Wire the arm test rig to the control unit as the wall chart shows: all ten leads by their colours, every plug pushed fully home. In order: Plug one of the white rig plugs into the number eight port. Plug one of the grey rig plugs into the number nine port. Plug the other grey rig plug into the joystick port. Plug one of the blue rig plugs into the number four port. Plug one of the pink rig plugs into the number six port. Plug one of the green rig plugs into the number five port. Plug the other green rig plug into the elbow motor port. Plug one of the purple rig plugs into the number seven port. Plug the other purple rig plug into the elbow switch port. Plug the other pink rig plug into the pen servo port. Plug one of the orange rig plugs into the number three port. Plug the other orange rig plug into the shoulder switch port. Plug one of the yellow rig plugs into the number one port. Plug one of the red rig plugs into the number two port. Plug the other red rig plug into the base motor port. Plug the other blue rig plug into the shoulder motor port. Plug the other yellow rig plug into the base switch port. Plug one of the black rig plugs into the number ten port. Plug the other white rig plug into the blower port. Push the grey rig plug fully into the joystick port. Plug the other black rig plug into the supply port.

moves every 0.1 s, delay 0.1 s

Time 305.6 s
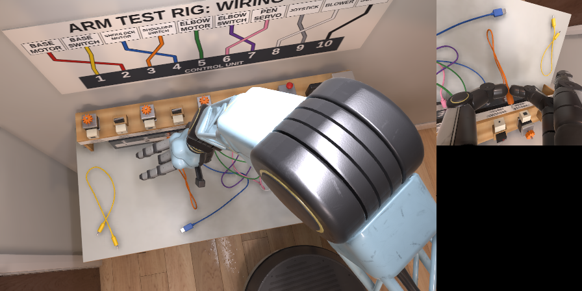C573 R474746316464593497408464485002t500485658i530603674m500511660r470606671e527579272

R503514529499503501500t500510494i500504497m500484491r500499500
R499512524t500508496m500488493
R499509519500501500500i500505497r500498501
R499505512t500507496m500489494r500496502
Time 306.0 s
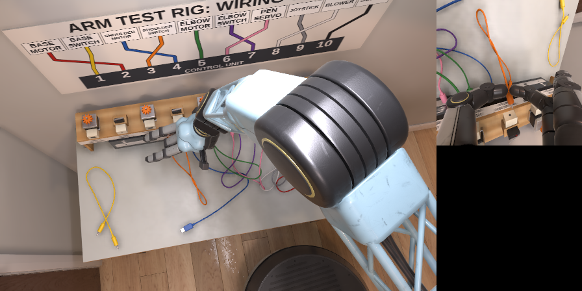C573 R475752328463593497408463489002t500485658i530601674m500511660r470605672e529586280

R500502506r500495502
Ri500503498
Rr500496502
Rr500495502
R499500501
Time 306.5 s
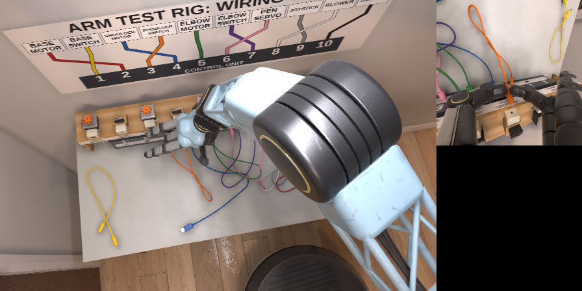C573 R475753331463593497408463489002t500485658i530606672m500511660r470599674e529589282

R499500503498501500500
R499499505496501500500
R499500506496501500500
R499500506496501501500
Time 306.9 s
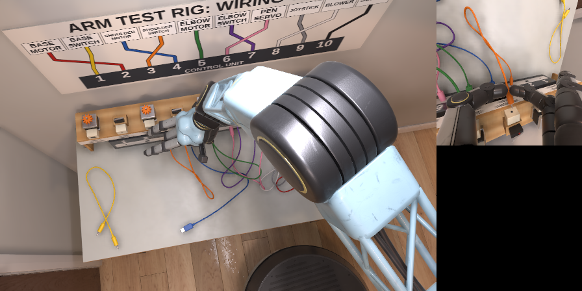C573 R475752332463593495408463491002t500485658i530605672m500511660r470595676e528590282

R499500506496501501500
R500499506496501500500
R499499505495501500500
R498500504
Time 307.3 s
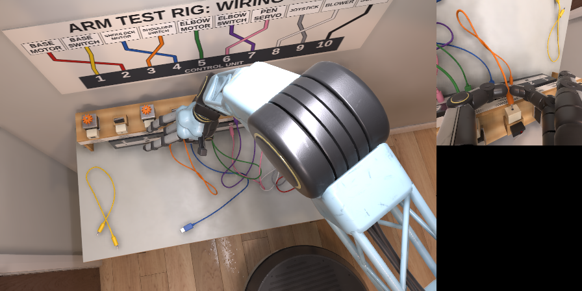C573 R474752334462592490408462495002t500485658i530605672m500511660r470595676e527593284

R498502505
R498503504
R498503503500500501500
R498502504t500509495m500486492
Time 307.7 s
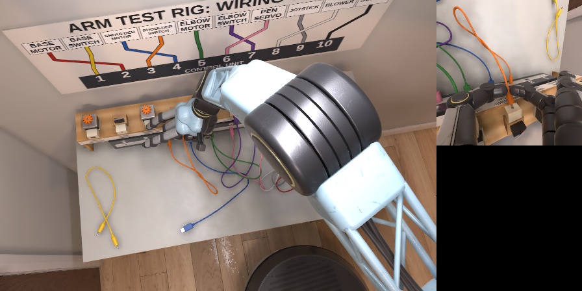C573 R474753336462592487408461496002t500485658i530605672m500511660r470595676e527595285

R499501505t500510494m500484491
R500500504t500512493m500482489
Rt500513492m500480487
Rt500515491m500478486
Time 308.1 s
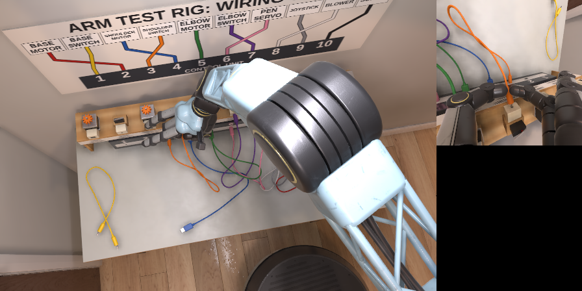C573 R473753337461591487408460496002t500485658i530605672m500510660r470597675e528596286

Rm500477485
hold
R500500500501500499500e495499495
R502501495504500499500e495495492
